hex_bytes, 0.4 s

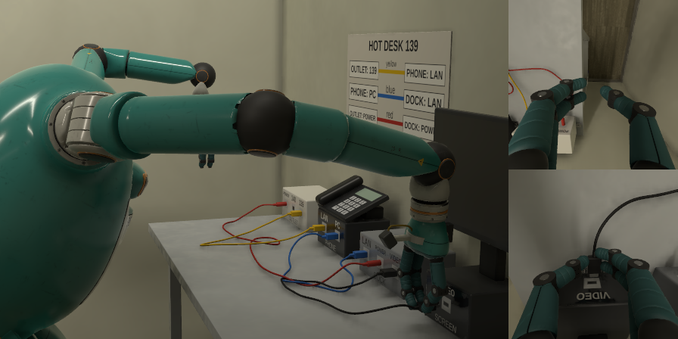R 278 418 1169, -1 100 8, -36 -8 93, 11, tips 0 -14 145, 12 10 146, -12 17 146. L -137 314 2015, 1 100 0, -27 0 96, 19, tips 0 19 146, 12 -17 146, -12 -17 147. Base. Camera 471, 0 17 99, 100 0 0

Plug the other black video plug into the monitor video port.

7A67D47E67B7821804FFF8008307DD8007DF7EE8007DA7E7800800800800800800D8A800800800800800800800800800800800800
